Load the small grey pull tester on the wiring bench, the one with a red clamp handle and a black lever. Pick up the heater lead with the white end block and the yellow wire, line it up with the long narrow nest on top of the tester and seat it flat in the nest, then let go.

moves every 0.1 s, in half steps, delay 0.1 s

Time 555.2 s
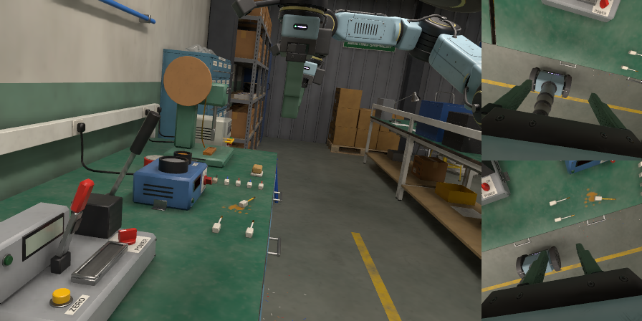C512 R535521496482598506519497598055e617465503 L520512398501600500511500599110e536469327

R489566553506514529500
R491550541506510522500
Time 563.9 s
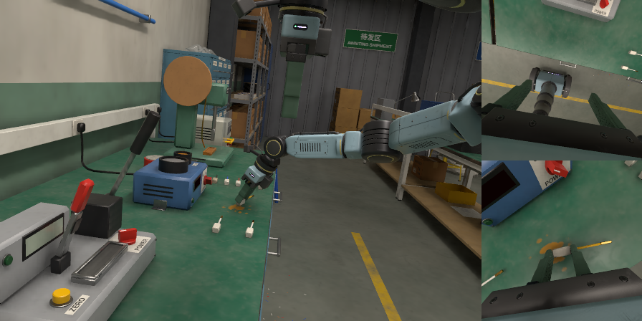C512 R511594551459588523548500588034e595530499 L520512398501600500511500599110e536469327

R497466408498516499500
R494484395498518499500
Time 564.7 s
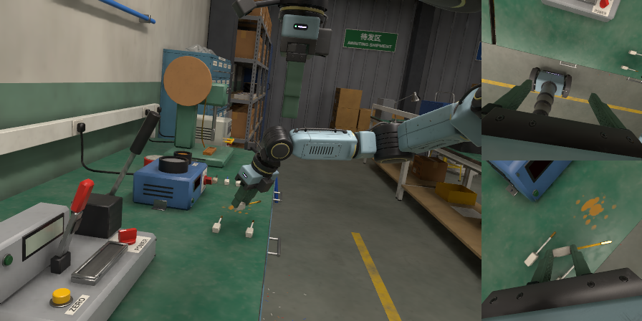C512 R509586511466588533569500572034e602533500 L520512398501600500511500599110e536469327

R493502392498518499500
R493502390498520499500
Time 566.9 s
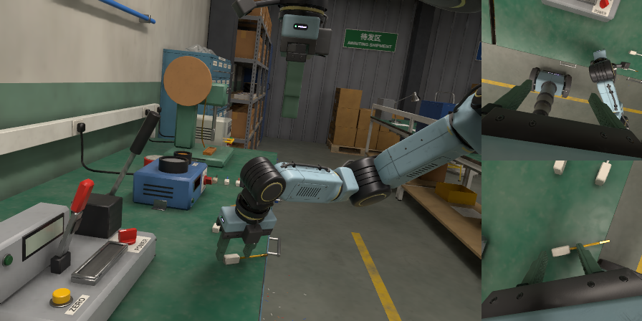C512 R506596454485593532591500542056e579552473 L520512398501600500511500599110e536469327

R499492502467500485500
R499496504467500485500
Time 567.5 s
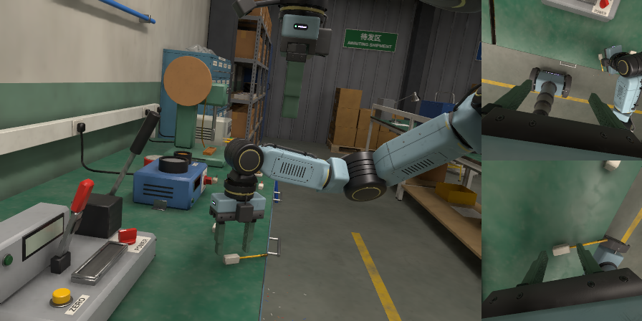C512 R506595454501600499590500543056e578549474 L520512398501600500511500599110e536469327

R496502505467500485500
R496502505467500485500
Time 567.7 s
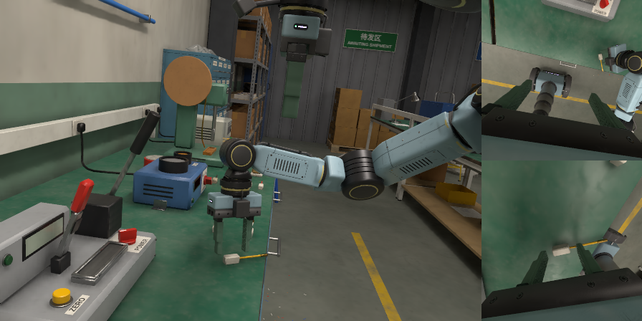C512 R505595455506599486590500543056e576549474 L520512398501600500511500599110e536469327

R499504504467500485500
R499504504469500485500
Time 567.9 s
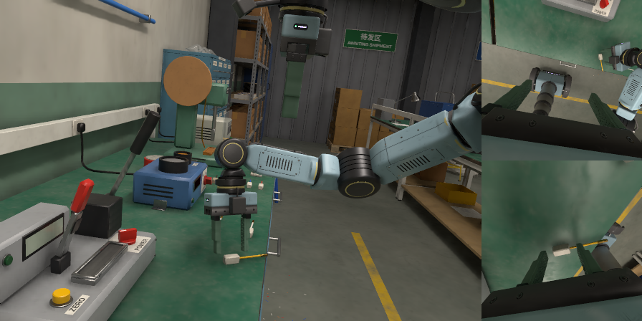C512 R505595455512596473590500543056e574547473 L520512398501600500511500599110e536469327

R499504504473500486500
R497502503478500490500
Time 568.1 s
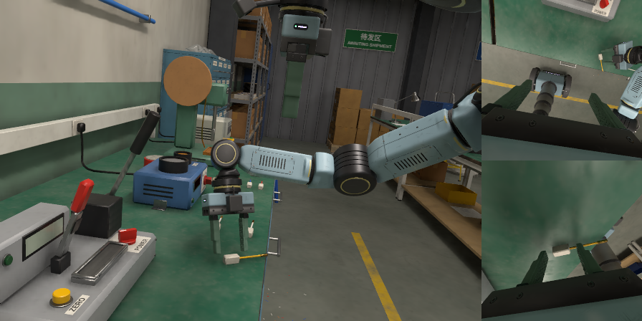C512 R505596456518591462590500543056e571545471 L520512398501600500511500599110e536469327

R499502502487500494500
hold
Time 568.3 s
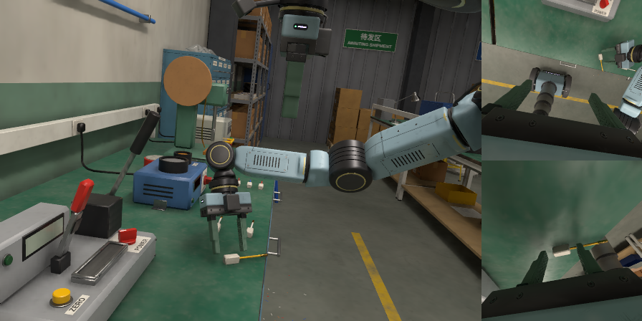C512 R505596456521587456590500543056e568543470 L520512398501600500511500599110e536469327

hold
R499500502501502498500
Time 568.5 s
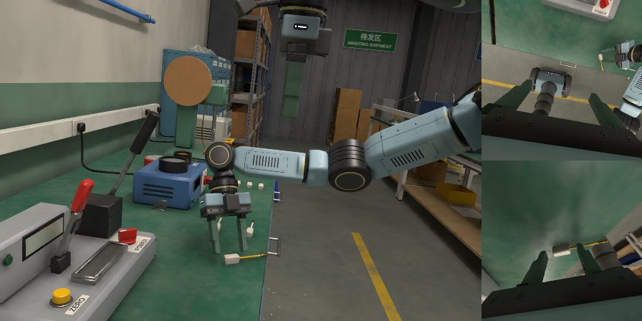C512 R505596456521587455590500543056e567543469 L520512398501600500511500599110e536469327

hold
R500500500500500500500
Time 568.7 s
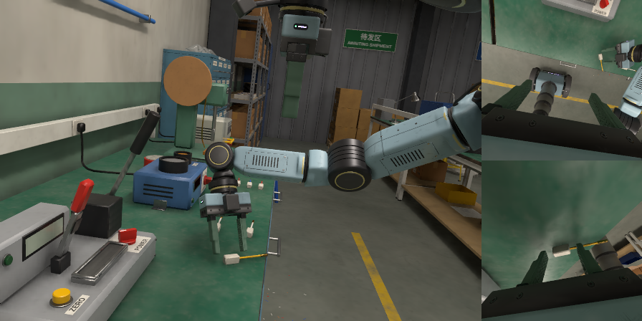C512 R505596456522587455590500543056e567542469 L520512398501600500511500599110e536469327

hold
hold
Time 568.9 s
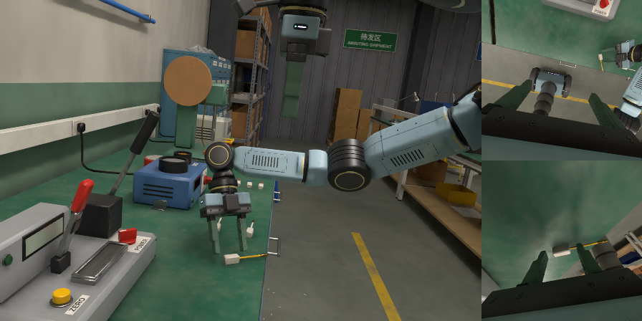C512 R505596456522587455590500543056e567542469 L520512398501600500511500599110e536469327

R502510494500498500492
R501518490500496500500
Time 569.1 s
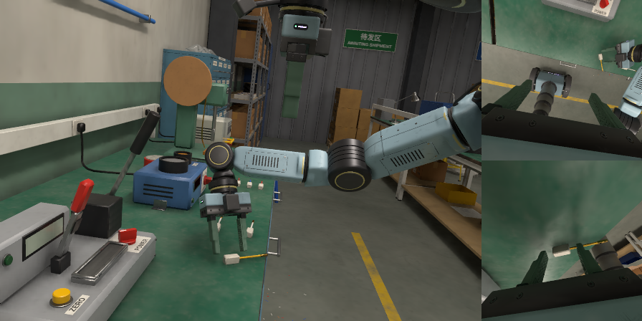C512 R505596456521587455590500543055e567542469 L520512398501600500511500599110e536469327

R502514492
hold
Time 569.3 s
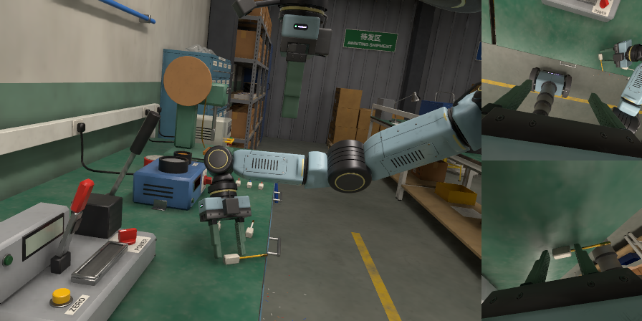C512 R505598454522587455590500544048e567543468 L520512398501600500511500599110e536469327

hold
hold
hold
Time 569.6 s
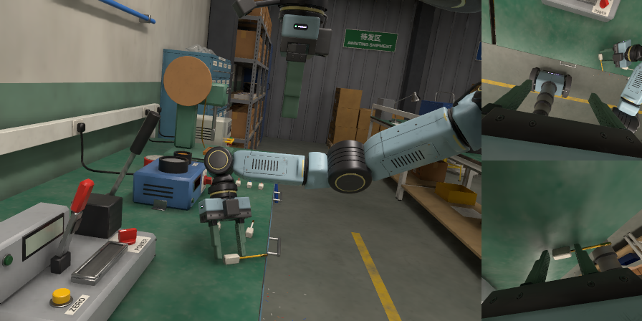C512 R505598454522587455590500544048e567543468 L520512398501600500511500599110e536469327

hold
R500500500500500500460
R500500500500500500460
R500500500500500500460
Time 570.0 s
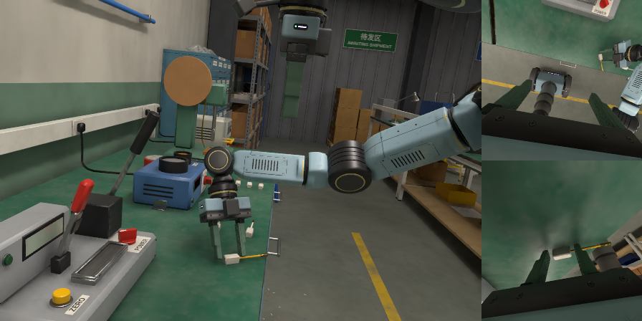C512 R505598454522587455590500544041e567543468 L520512398501600500511500599110e536469327

hold
R501490498501498502500
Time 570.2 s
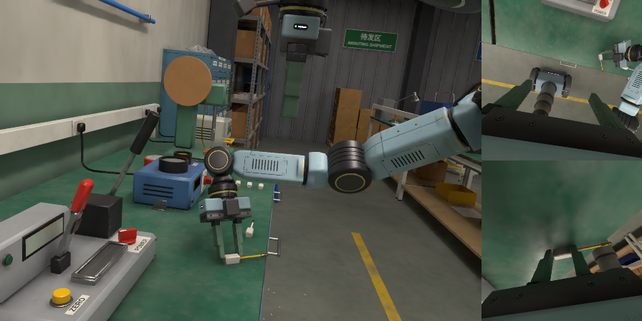C512 R505598454522587455590500544034e567543468 L520512398501600500511500599110e536469327

R499472498503496505500
R494456492507492510500
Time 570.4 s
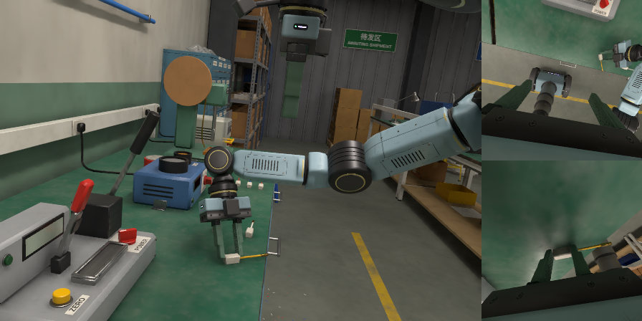C512 R505597454522587456589501545034e568544469 L520512398501600500511500599110e536469327

R486448484514486518500
R477450471518482526500
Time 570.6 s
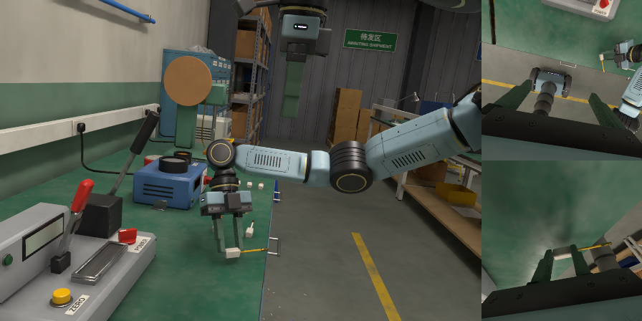C512 R505593454520589458588502547034e569544470 L520512398501600500511500599110e536469327

R469460462518480526500e498494501
R462472456518480526500
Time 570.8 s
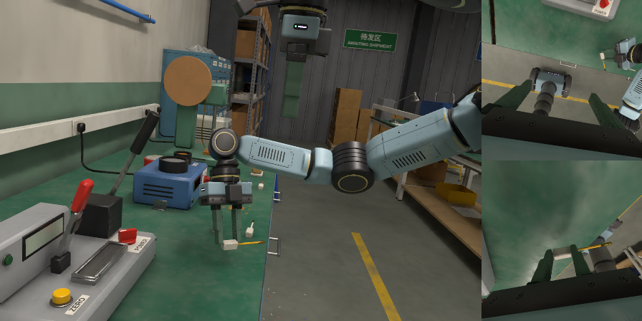C512 R502588451514593466584507553034e570544471 L520512398501600500511500599110e536469327

R459478453517482528500
R458482451517482528500
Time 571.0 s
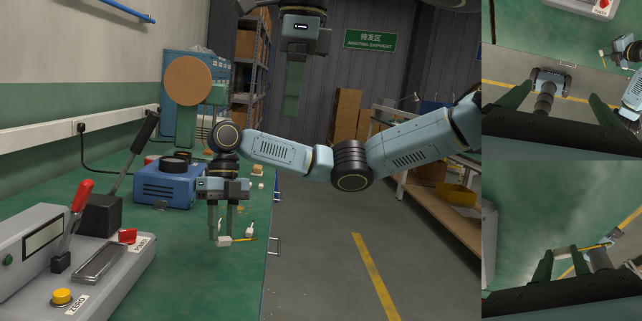C512 R498584447507596473579511560034e568543470 L520512398501600500511500599110e536469327

R458484451517482528500
R458484451519480528500
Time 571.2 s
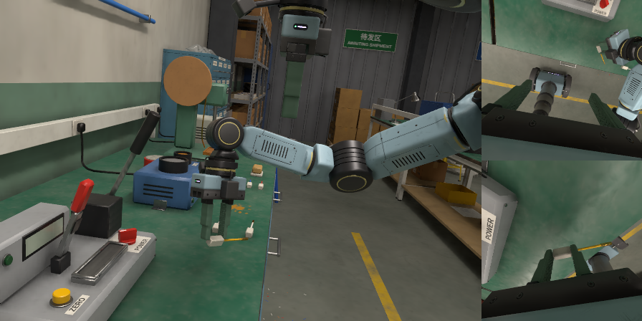C512 R494582441498598480574515566034e567543468 L520512398501600500511500599110e536469327

R458486451519480528500
R458486451519482528500
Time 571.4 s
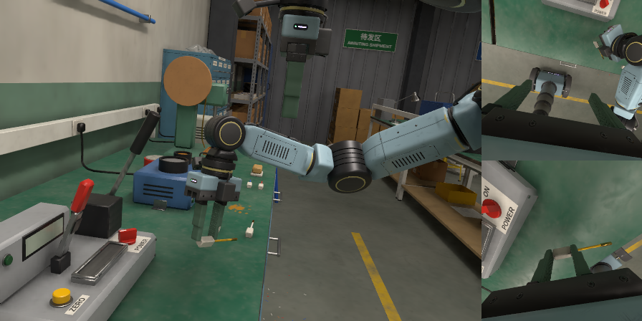C512 R489581436489599487567517572034e565543466 L520512398501600500511500599110e536469327

R458488451517482528500
R458486451518480526500
